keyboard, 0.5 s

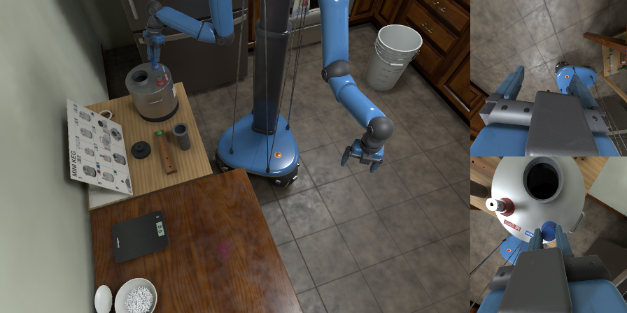R -420 990 1178, -21 93 -31, -84 0 55, 28. L 429 986 568, 0 100 0, -96 0 29, 94. Base. Camera 1250, -2 85 53, 100 3 0

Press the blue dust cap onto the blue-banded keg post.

R> w1 z17
